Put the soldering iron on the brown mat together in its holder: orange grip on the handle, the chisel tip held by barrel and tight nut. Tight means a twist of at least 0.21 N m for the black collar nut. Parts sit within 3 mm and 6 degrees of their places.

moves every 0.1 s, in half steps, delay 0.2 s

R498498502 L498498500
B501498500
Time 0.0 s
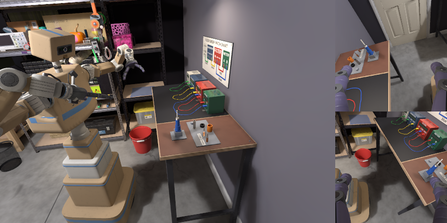C529 R414573427531555578595489470126t500426646i500574647e349567355 L435581543524546414405528488126t500575646i500426647e382580628

B505493498
B511485497
B517477495
B521471494
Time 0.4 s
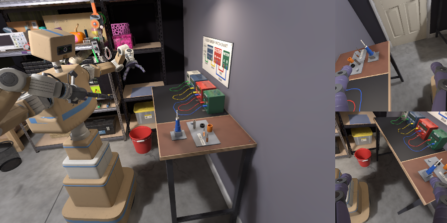C529 R415573425532555577595488470126t500426646i500574647e350567354 L437581541523545414405528489126t500575646i500426647e383580626

B526464492
B530458491
L496496499 B534453490
B536449489
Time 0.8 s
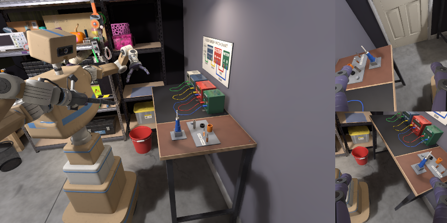C529 R423573409533555577594489468126t500426646i500574647e355567341 L446581525521545414404527491126t500575646i500426647e393580613

B538446488
B540443488
R496498497 B541443488
B542442488
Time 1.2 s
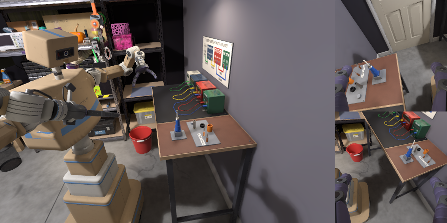C529 R434573383536555576593489465126t500426646i500574647e364567318 L461581497519546413404527494126t500575646i500426647e410580588

B541443488
B539445488
B538447488
B534453490
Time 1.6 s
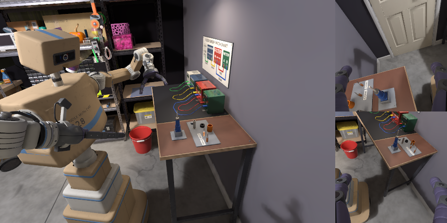C529 R445573353538555575592489461126t500426646i500574647e373567291 L477581467515546412404527497126t500575646i500426647e429580560

B531456491
B528461492
B523467493
B518475495
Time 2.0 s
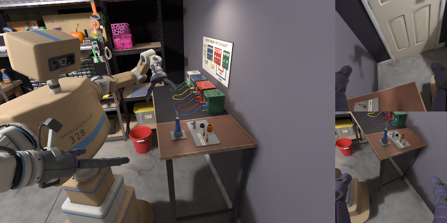C529 R454573329540555573590489459126t500426646i500574647e380567268 L489581442513546412404527500126t500575646i500426647e444580535

B513482496
B508490498
hold
hold
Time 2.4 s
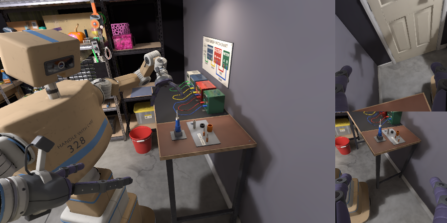C529 R458573316541555573590489457126t500426646i500574647e383567255 L494581429511546412404527502126t500575646i500426647e452580521

hold
hold
hold
hold
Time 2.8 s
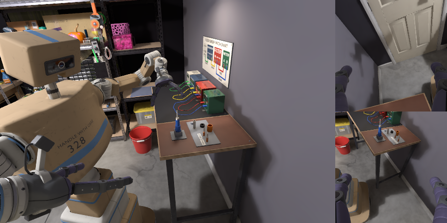C529 R458573317541555573590489457126t500426646i500574647e384567254 L495581429512546412404527502126t500575646i500426647e453580520

hold
L516512501496488499500t500497500i500504500
L538530502491474496500t500488500i500512500
L560544504487462495500t500488500i500512500
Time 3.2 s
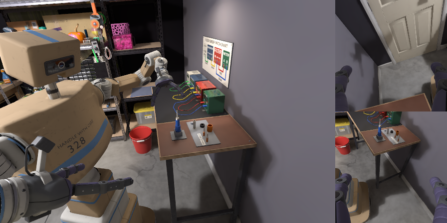C529 R458573316541555573590489457126t500426646i500574647e384567254 L495581429512545412404528501126t500574646i500426647e453580520

L573550504485456495500t500490500i500511500
L581552504483452493500t500493500i500511500
L585550505483450493500t500495500i500511500
L588546509485448493500t500495500i500511500
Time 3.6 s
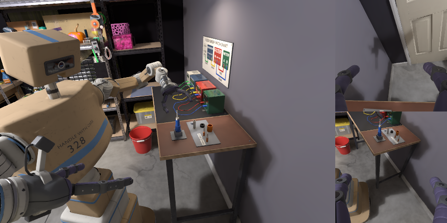C529 R458573316541555573590489457126t500426646i500574647e384567254 L509591429537536415408529472104t500561646i500440647e448587523

L587540513485446495500t500494500i500511500
L582536516486446497500t500493500i500511500
L577536522488446500500t500492500i500511500
L568534526489444504500t500492500i500511500
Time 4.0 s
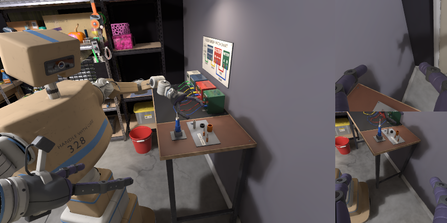C529 R458573316541555573590489457126t500426646i500574647e384567254 L529600432568526431426527438083t500554646i500454647e447597521

L558534528491444506500t500492500i500505500e521546455
L545534529492446509500t500492500i500504500
L535534531492446511500t500492500
L524538531493444513500t500499499i500505499
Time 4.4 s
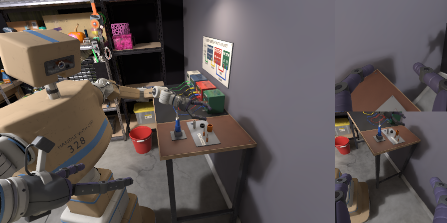C529 R458573316541555573590489457126t500426646i500574647e384567254 L544608438588524460455519413063t500544646i500464647e450608513

L516540530493446515500t500491498i500517496
L510542531493446517500t500496499i500505499e535498456
L506544532491446516500t500488499i500512498
L504546533491444516500t500500501i500491502
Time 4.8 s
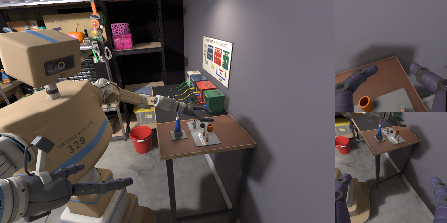C529 R458573316541555573590489457126t500426646i500574647e384567254 L549615444595531490485512402052t500538646i500470646e454616502

L502548533491446516500
L498548532489446516500
L495550534489446516500
L493552533487446516500
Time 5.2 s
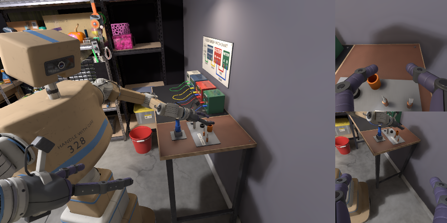C529 R458573316541555573590489457126t500426646i500574647e384567254 L550626452587543523523505403045t500533646i500470646e463611495

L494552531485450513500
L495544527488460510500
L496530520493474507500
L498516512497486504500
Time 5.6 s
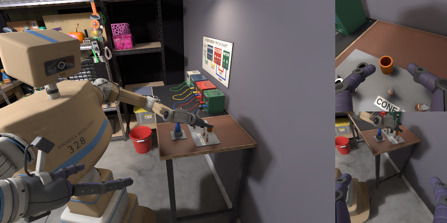C529 R458573316541555573590489457126t500426646i500574647e384567254 L549639460565556551561500421051t500534646i500466647e467612483

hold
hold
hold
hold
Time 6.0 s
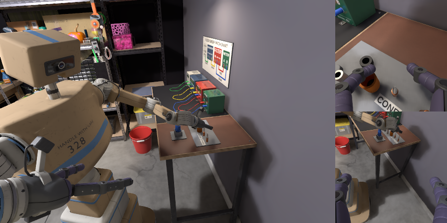C529 R458573316541555573590489457126t500426646i500574647e384567254 L549643462559559555568500427051t500534646i500466647e468612479

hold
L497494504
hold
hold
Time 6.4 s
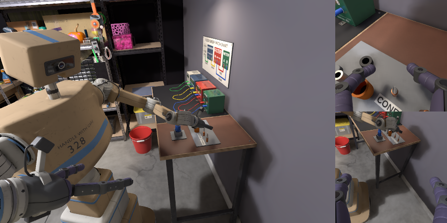C529 R458573316541555573590489457126t500426646i500574647e384567254 L549643462559559555568501427051t500534646i500466647e468612479

hold
L500470502
L502442502500502498500
L504414503505506497500
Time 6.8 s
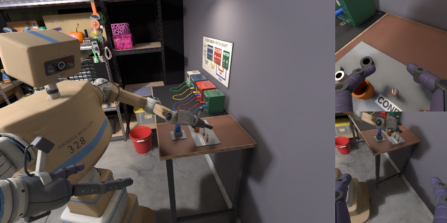C529 R458573316541555573590489457126t500426646i500574647e384567254 L548642462559559555568501426051t500534646i500466647e468612479

L506402501509512496500
L512400500513518495500
L514408501516524491500
L516420503519528487500
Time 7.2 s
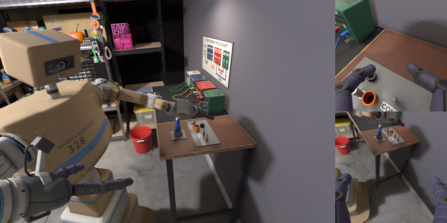C529 R458573316541555573590489457126t500426646i500574647e384567254 L550624462564555554563502422051t500534646i500466647e471606481

L515434505519530487500
L513452505517532487500
L511464504513532486500
L509472506511532484500
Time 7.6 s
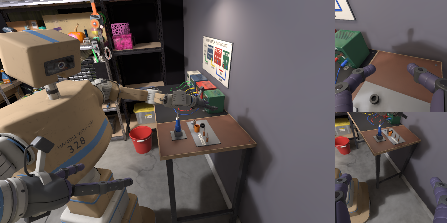C529 R458573316541555573590489457126t500426646i500574647e384567254 L554608462579542545546509412051t500534646i500466647e471601487

L509478508511534484500
L504488509509534485500
L502496511505534487500
L498502512503534486500e444562526
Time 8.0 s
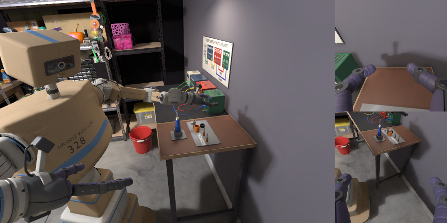C529 R458573316541555573590489457126t500426646i500574647e384567254 L557602462591530528524514404051t500534646i500466647e466603497

L495506513503534486500e442556523
L493510517502536490500e443538531
L490516518499538494500
L486524518497538495500
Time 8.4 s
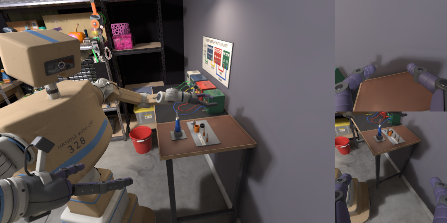C529 R458573316541555573590489457126t500426646i500574647e384567254 L557603463598521504501515401051t500534646i500466647e454615503

L482528517494538499500
L480532518495538503500
L478536518497538505500
L476536518496538507500
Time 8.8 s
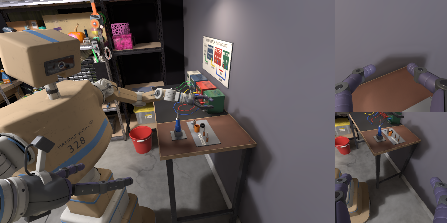C529 R458573316541555573590489457126t500426646i500574647e384567254 L554609466595519477474513404051t500534646i500466647e443615513

L474538519498538512500
L472540519499536514500
L470542518501534515500
L470542516505534515500
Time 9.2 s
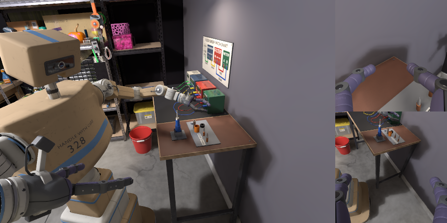C529 R458573316541555573590489457126t500426646i500574647e384567254 L549618470584525452448509415051t500534646i500466647e437609521

L470542516507534518500
L468540516509532518500
L468542516513532517500
L468544516515532517500
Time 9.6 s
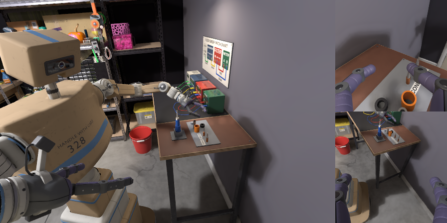C529 R458573317541555573590489457126t500426646i500574647e384567254 L542628473566535434429504430051t500534646i500466647e439603523

L471540513515530517500
L472538509517528516500
L474534507518526514500
L481526502515520509500
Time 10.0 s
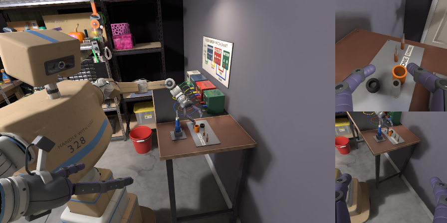C529 R458573317541555573590489457126t500426646i500574647e384567254 L536638476545549426415501448051t500534646i500466647e448597520

L490516500511512506500
L492508498
hold
L496498499502500500500
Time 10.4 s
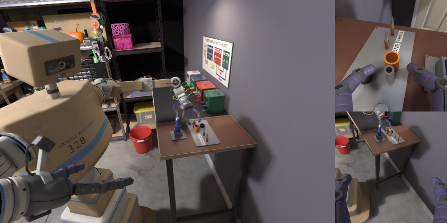C529 R458573317541555573590489457126t500426646i500574647e384567254 L533644477533558426409499459051t500534646i500466647e458591514

hold
hold
hold
hold
L495496497
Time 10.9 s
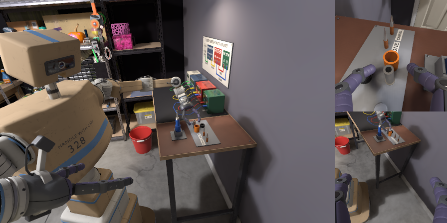C529 R458573317541555573590489457126t500426646i500574647e384567254 L532644477532559426409499459051t500534646i500466647e458590514

L495496495
hold
hold
L500506488
L504516478
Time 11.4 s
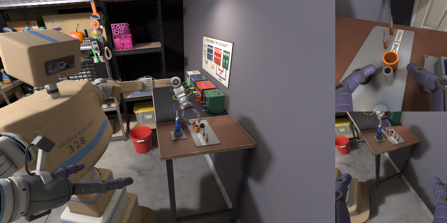C529 R458573317541555573590489457126t500426646i500574647e384567254 L532644476532559426409499459051t500534646i500466647e458591514

L507518475500500498500
L507514477t500496500i500504500
L504512480t500496499i500506499
L503508486t500497500i500504500
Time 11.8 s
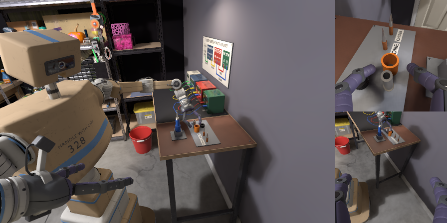C529 R458573317541555573590489457126t500426646i500574647e384567254 L534647473532559426409500459051t500534646i500466647e459593512

Lt500496499i500507499
Lt500501500i500500501
Lt500500501i500499500
Lt500501501
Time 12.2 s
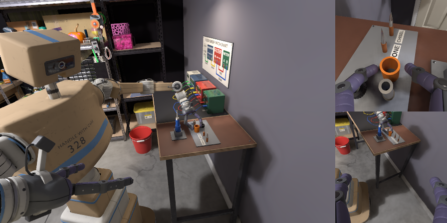C529 R458573317541555573590489457126t500426646i500574647e384567254 L535650470533559426409500459042t500530646i500472646e459594511

Lt500496500i500505500
Lt500495500i500505500
Lt500495500
Lt500495500i500505500
Lt500495500i500505500
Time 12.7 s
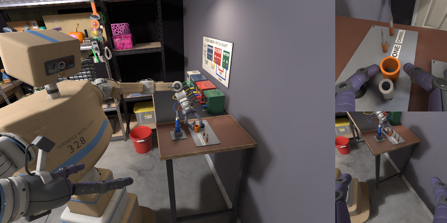C529 R458573317541555573590489457126t500426646i500574647e384567254 L535650470533559426409500459036t500527646i500474647e459594511

Lt500495500i500505500
Lt500498499i500503499
Lt500494498i500510497
Lt500489496i500518494
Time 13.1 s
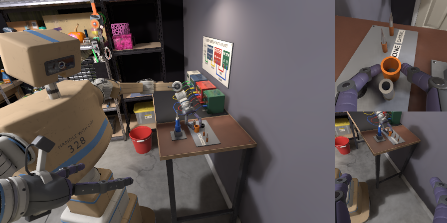C529 R458573317541555573590489457126t500426646i500574647e384567254 L535650470533559426409500459029t500523646i500478647e459594511

Lt500487495i500519492
Lt500486495i500520492
Li500519493
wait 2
R498496500 L496494499
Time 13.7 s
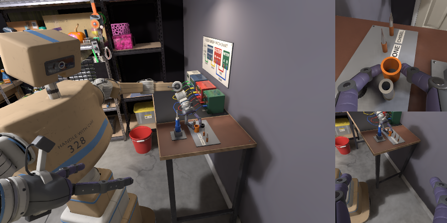C529 R458573317541555573590489457126t500426646i500574647e384567254 L535650470533559426409500459025t500522646i500480646e459594511

R498488500e510494500 L496488499e502488498
R496476501e512486500 L496476499e505478495
R496466501e512474500 L498464498e506468489
R496458499e512466500 L496458497e508462489
R498450500e516460501 L496448499e506456491
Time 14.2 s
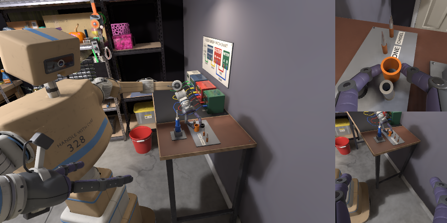C529 R458570317541555573590489457126t500426646i500574647e385565254 L535647470533559426409500459025t500522646i500480646e459592511

R498444502e520458504 L496444499e505454493
R498454502e514462503 L496452499e506458491
R498458500e510464502 L496456499e506458491
R498458500e510462502 L496458499e506458491
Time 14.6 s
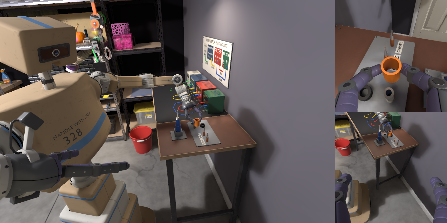C529 R458562316541555573590489457126t500426646i500574647e387557255 L535639470533559426409500459025t500522646i500480646e460583510

R496460499e508464502 L496458499e506460491
R496460501e508464502 L496458499e506460491
R498462502e508466502 L494462499e506460491
R498458500e510462502 L496458499e505456493
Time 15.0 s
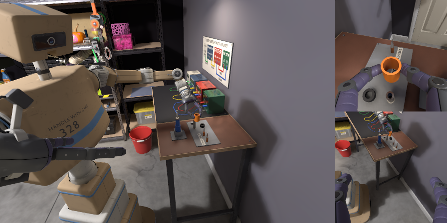C529 R458552316541555573590489457126t500426646i500574647e389549255 L535628470533559426409500459025t500522646i500480646e460575509

R498458500e508462502 L496456497e505458493
R498460502e508464502 L496458497e505460493
R496458501e510464502 L494458499e505460493
R496456499e510462502 L494456499e505458493
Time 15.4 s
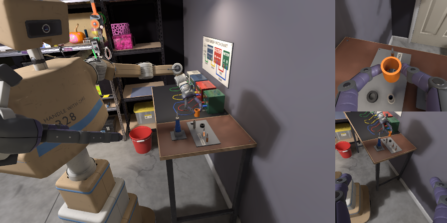C529 R458544316541555573590489457126t500426646i500574647e389542255 L535620470533559426409500459025t500522646i500480646e461566508

R498456500e508460502 L496456499e505456493
R498460502e508462502 L496458499e505458493
R496460501e510466502 L494458499e505460493
R496458499e510462502 L494456499e505456493
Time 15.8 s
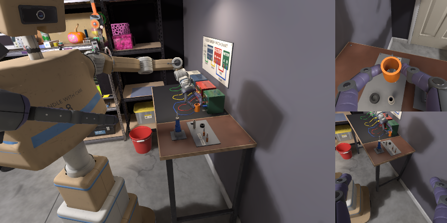C529 R458535316541555573590489457126t500426646i500574647e390533255 L535612470533559426409500459025t500522646i500480646e461557507

R498456500e510460502 L496454499e506454491
R498456502e510462502 L496456497e506456491
R498460502e508464502 L496460497e506458491
R496468501e504470501 L494466499e508460489
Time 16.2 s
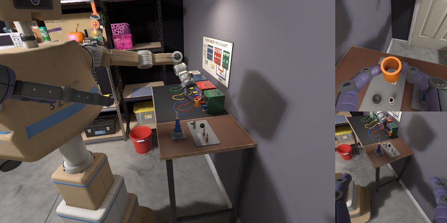C529 R458526316541555573590489457126t500426646i500574647e391525255 L535603470533559426409500459025t500522646i500480646e462548507

R496478499e504478501 L494476499e509470487
R496490499
hold
L496494499
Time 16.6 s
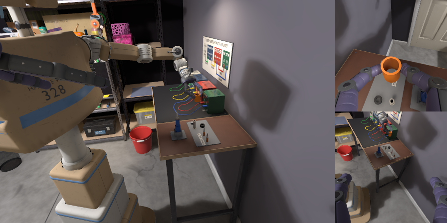C529 R458520316541555573590489457126t500426646i500574647e392519255 L535597470533559426409500459025t500522646i500480646e463540505

hold
hold
L491498494500492500500
L491500496500482500500e447558542
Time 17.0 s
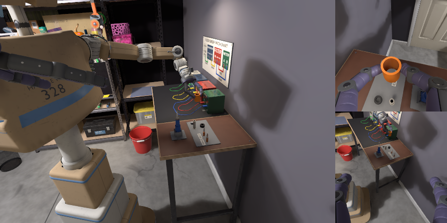C529 R458520316541555573590489457126t500426646i500574647e392519255 L535596470533559426409500459025t500522646i500480646e463540505

L489498504500472500500e427562549
L488496498500466500500
L491498494500462498500
L493500493498462498500
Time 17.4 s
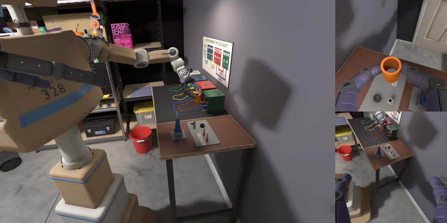C529 R458520316541555573590489457126t500426646i500574647e391519255 L535597470540560431414499449025t500522646i500480646e453550512

L493502493498462498500e451548502
L491506492498462498500
L482508490498462498500
L470510488498462498500
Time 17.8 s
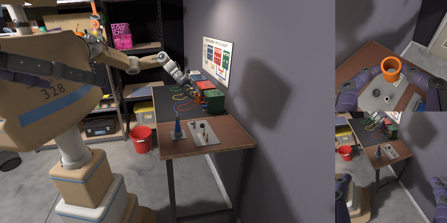C529 R458520316541555573590489457126t500426646i500574647e392519255 L534598469558559445431500427025t500522646i500480646e440560516

L452510486498462498500
L434510483498462498500
L422510480500462498500
L416510481500462498500
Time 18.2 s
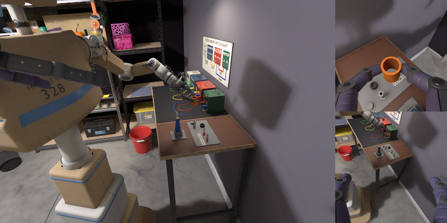C529 R458520316541555573590489458126t500426646i500574647e392519255 L528600467572558463454500411025t500522646i500480646e428569515

L420510482500466500500
L425510485500470502500
L447514489502478502500e432544442
L470518496502488500500e453532450
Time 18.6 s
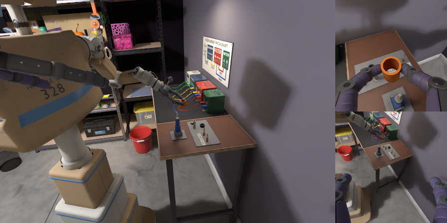C529 R458520316541555573590489457126t500426646i500574647e392519255 L512603464580558484480500402025t500522646i500480646e410579510

L487532502
L497546504500498500500
L499550504
L498546502
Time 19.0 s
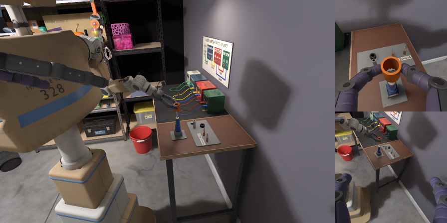C529 R458520316541555573590489457126t500426646i500574647e392519255 L504608462581559492490500400025t500522646i500480646e399586500

L498530502
hold
hold
hold
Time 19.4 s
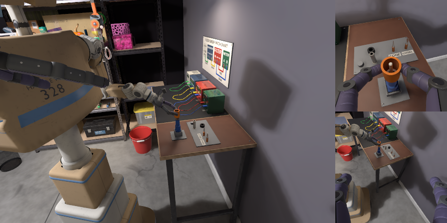C529 R458520316541555573590489457126t500426646i500574647e392519255 L504617462580559493491500400025t500522646i500480646e396588496

hold
hold
L500498502
L501498504
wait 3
